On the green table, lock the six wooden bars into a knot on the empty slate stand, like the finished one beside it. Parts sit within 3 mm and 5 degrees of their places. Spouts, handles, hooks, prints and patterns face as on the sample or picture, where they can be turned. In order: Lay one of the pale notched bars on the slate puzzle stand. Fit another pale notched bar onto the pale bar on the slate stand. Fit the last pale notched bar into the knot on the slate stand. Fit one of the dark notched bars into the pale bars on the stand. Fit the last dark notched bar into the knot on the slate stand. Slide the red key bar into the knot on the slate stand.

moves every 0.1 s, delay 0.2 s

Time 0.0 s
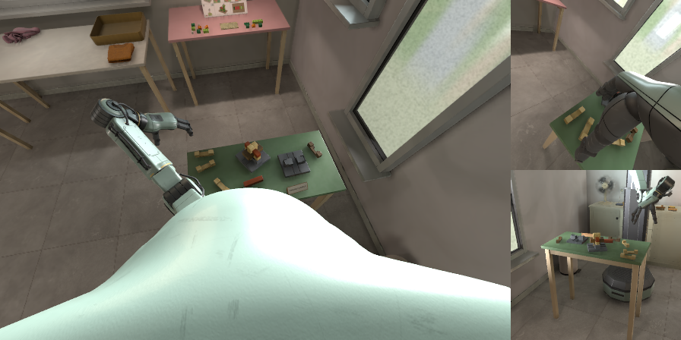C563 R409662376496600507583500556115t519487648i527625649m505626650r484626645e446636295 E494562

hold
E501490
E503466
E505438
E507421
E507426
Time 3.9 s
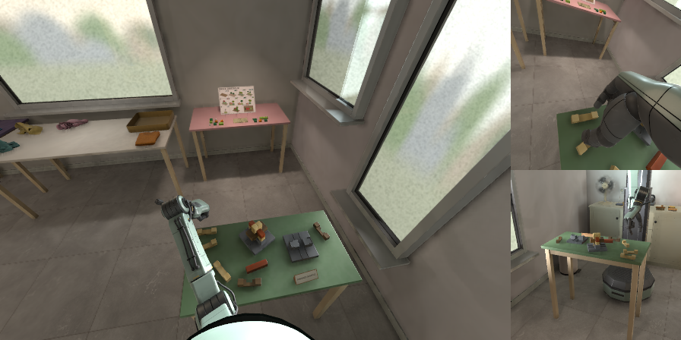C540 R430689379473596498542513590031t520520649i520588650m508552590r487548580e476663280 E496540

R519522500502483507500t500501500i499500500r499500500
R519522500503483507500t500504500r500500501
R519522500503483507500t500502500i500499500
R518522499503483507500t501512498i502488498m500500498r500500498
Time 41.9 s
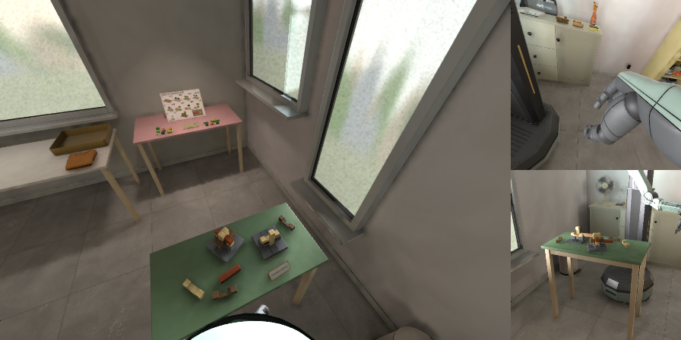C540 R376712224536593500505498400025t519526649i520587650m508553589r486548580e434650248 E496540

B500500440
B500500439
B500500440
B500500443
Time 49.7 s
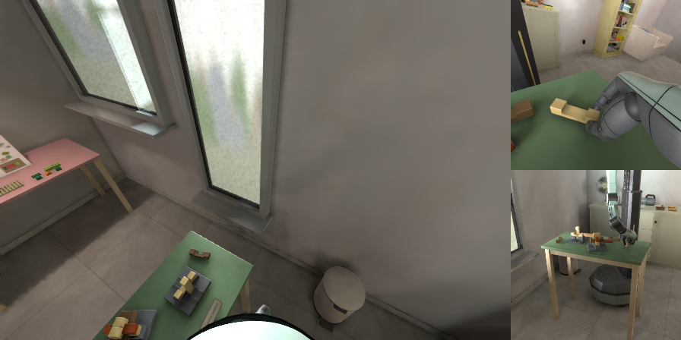C540 R380723225536593498505496400007t519536648i521574650m507549577r487546570e438653247 E496540

R504478525497505512500
R506477529497505513500
R508475533497506515500
R511475537498506516500
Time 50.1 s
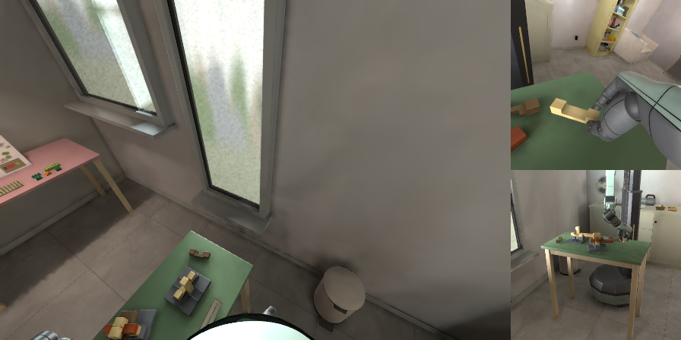C540 R381713236515599493499493400007t519536648i521574650m507549577r487546570e451661251 E496540

R513477540499506516500
R515478541499506516500
R517479542499506516500
R519481542500506517500
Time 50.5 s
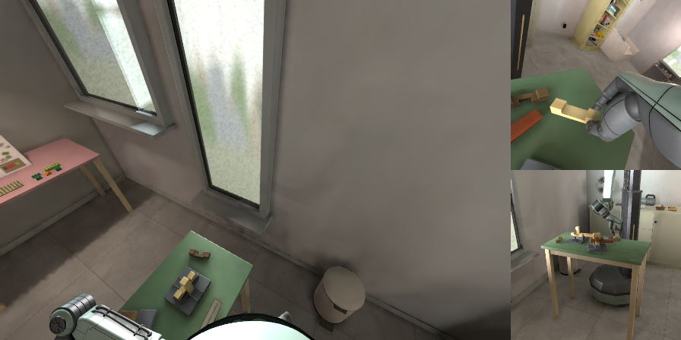C540 R384703250492599490492489401007t519536648i521574650m507549577r487546570e465667255 E496540

R521481543501506517500
R521482543502506516500
R520484543503506516500
R518486542504506516500
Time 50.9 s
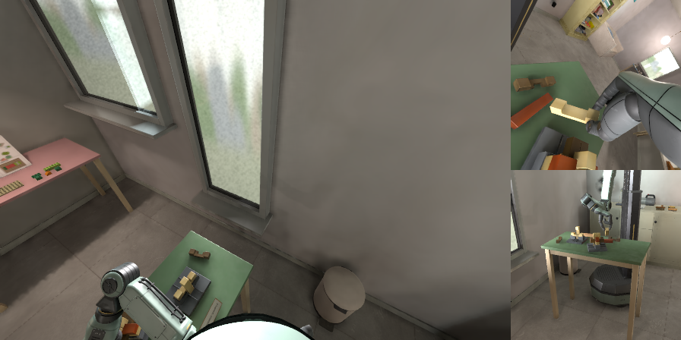C540 R393693271463593493486487402007t519536648i521574650m507549577r487546570e477670256 E496540

R515489541505506516500
R513492541505506516500
R512494541506507516500
R512496540506507516500
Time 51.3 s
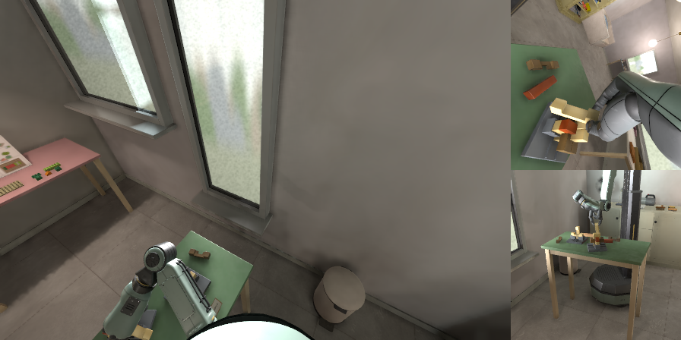C540 R399688287443582501481488403007t519536648i521574650m507549577r487546570e485671256 E496540

R512499538506507515500
R514503537506508515500
R518508536507509515500
R524514534507510514500
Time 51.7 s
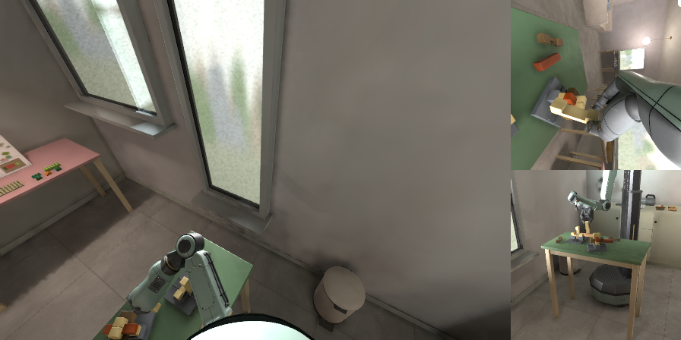C540 R404686307424564516472491404007t519536648i521574650m507549577r487546570e490672255 E496540

R529520529507510513500
R529523523506509512500
R523523516505508509500
R515521509504506506500
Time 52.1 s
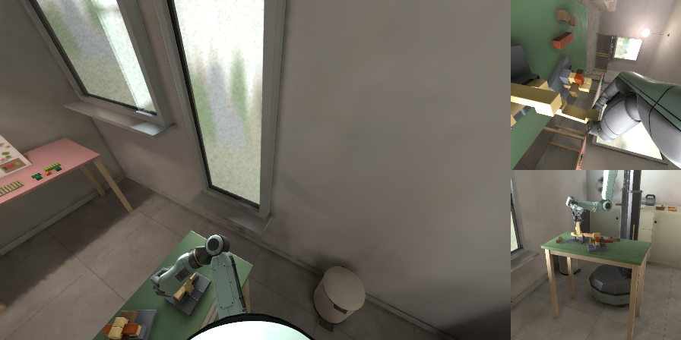C540 R414692319417547530463493408007t519536648i521574650m507549577r487546570e495673249 E496540

R507517503503504503500
R502513501
R501507500
hold
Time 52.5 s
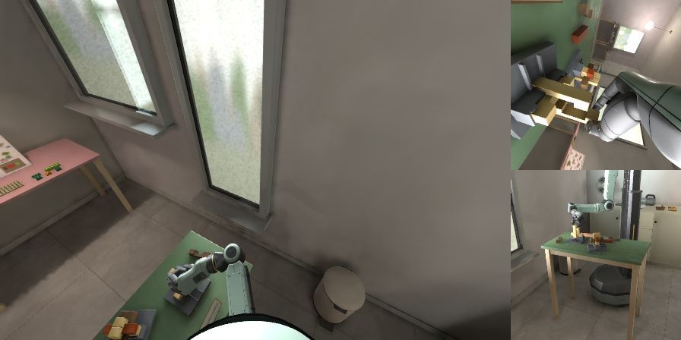C540 R420700323416538538456494410007t519536648i521574650m507549577r487546570e496673246 E496540

hold
R502503499
R503506498499501500500
R503506498
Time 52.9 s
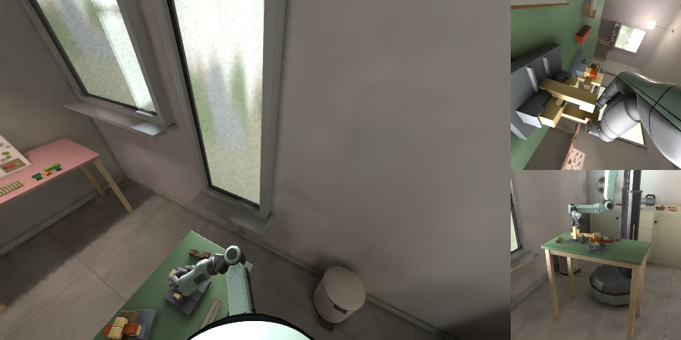C540 R420701323416538539456494410007t519536648i521574650m507549577r487546570e496673245 E496540

R502505499
R500505500
R500505500
R500503500
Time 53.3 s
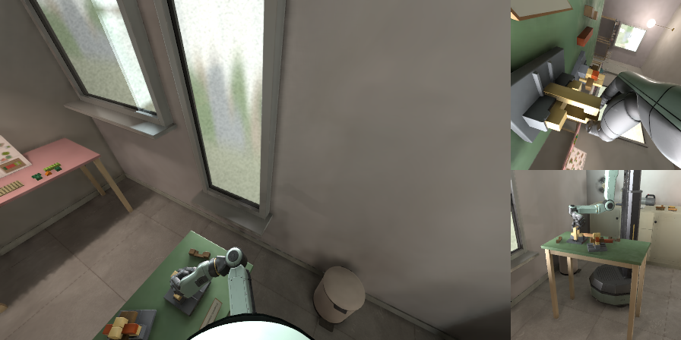C540 R421703322416538539455493411007t519536648i521574650m507549577r487546570e497673245 E496540

hold
hold
hold
R500500500
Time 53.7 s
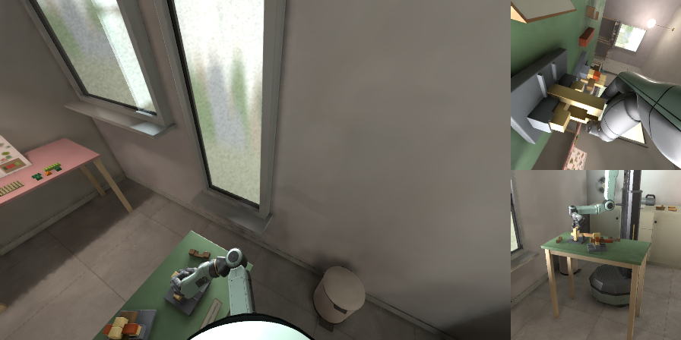C540 R421704322416538539455493411007t519536648i521574650m507549577r487546570e497673245 E496540

R502500499
R504500498
R505500497
R505500497
R505500498
R505500498
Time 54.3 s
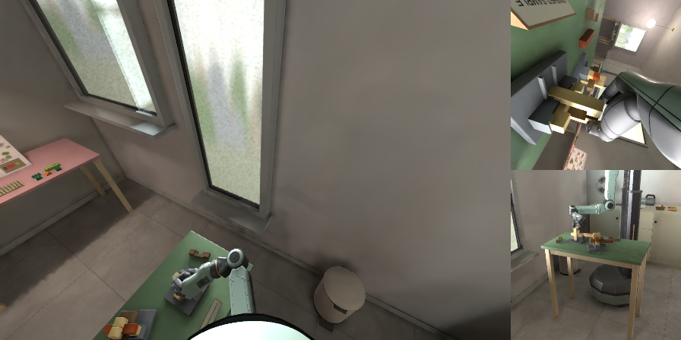C540 R423704321416538539455493411007t519536648i521574650m507549577r487546570e497673243 E496540

R505499498
R504499498
R502500499
hold
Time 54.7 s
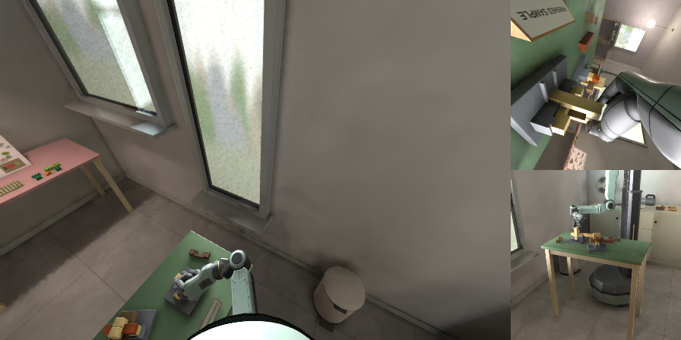C540 R425704320416539539455493411007t519536648i521574650m507549577r487546570e497673242 E496540

R500500500
hold
Rt502515495i503485495
Rt501505499i501495499
Rt500499500i500501500
hold
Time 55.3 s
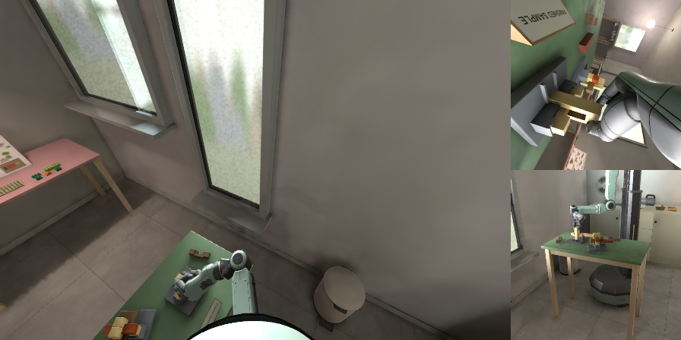C540 R425704320416539539455493411007t519535648i522574650m507549577r487546570e497673242 E496540

hold
Rt500499500i499500500
Rt500497500i499502500
Rt500493500i499508500m501500502r500501503
Ri499508500m501502506r500501505
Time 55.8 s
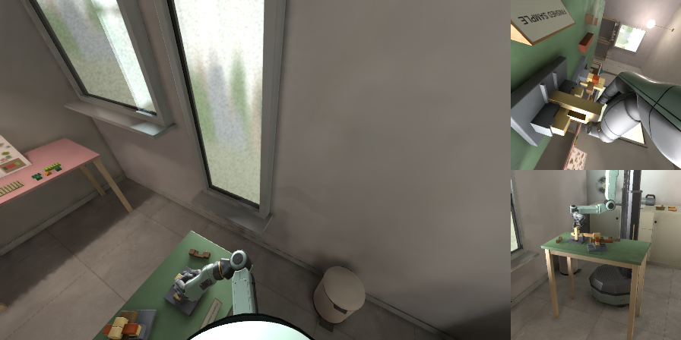C540 R425704320416539539455493411011t519533648i521577650m507549577r487546570e497673242 E496540

Rt500497500m501501506r500501506
Rm500503508r500502505
Rr500502504
Rm500502504
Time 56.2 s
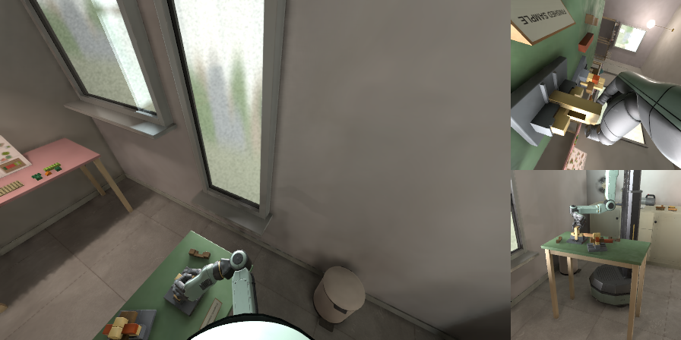C540 R425704320416539539455493411021t519527648i520585650m508550584r486547577e497673242 E496540

Ri500499500m500501502
Rm500501502r500500501
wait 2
R503492499t501497501i500503500
R505484498499500500500t501493501i500507500
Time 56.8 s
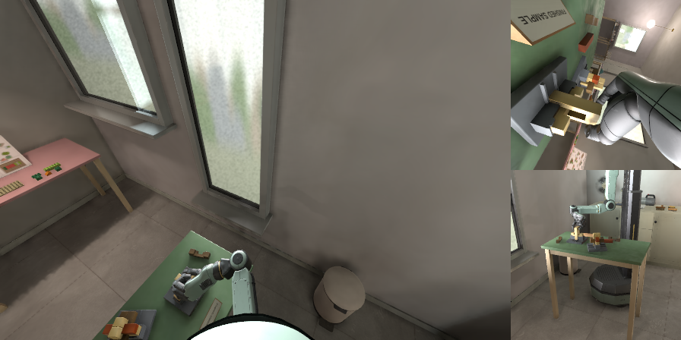C540 R425704320416539539455493411022t519527648i520585650m508552589r486548580e497673242 E496540

R504483498497501499500t500490500i499510500
R503485500494502498500t500489500i500511500
R501487505490503496500t500489500i500511500
R500488510487504494500t500489500i500511500
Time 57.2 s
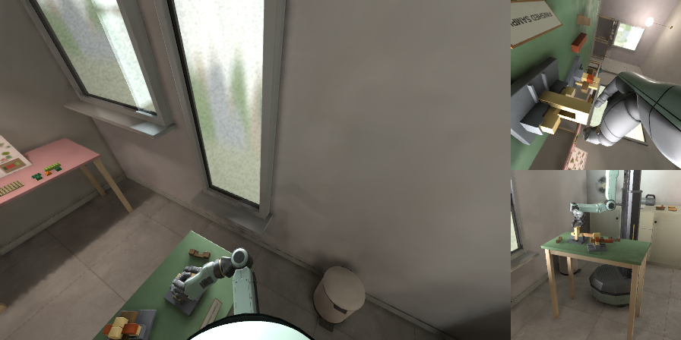C540 R427698320418542538454490412038t519517649i519595650m508553589r486548580e497673241 E496540

R499489513486505493500t500489500i500511500
R500491515485506493500t500489500i500510500
R500494517485507492500t500489500i500510500
R500497519486507492500t500489500i500510500
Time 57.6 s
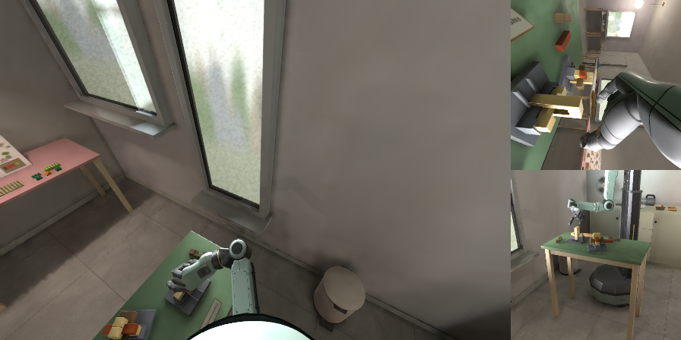C540 R427693326427560533444475421061t519501649i520611650m508553589r486548580e496673248 E496540

R500499520486507492500t500489499i500510499
R501502520486507492500t500491498i500508498
R501504519486507492500
R500506519486508491500
